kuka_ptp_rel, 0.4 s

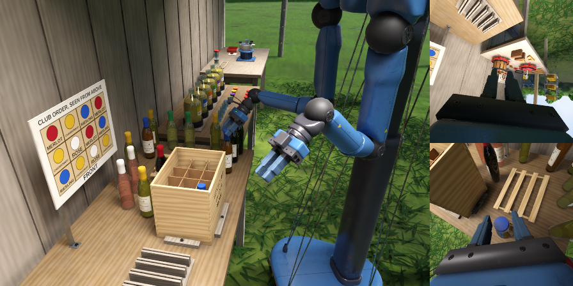R joints 33 -12 105 37 -67 122, 467 -318 237, 67 23 -71, 32 -95 0, 44. L joints 26 -11 142 0 -79 0, 443 391 453, 71 34 -62, -43 90 -1, 20. Torso joints 831. Base. Camera 623 1078 922, -6 -88 -47, -100 8 -2

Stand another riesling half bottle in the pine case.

R: PTP_REL {A1 -0.02, A2 0.11, A3 -1.16, A4 0.27, A5 0.85, A6 -0.67}
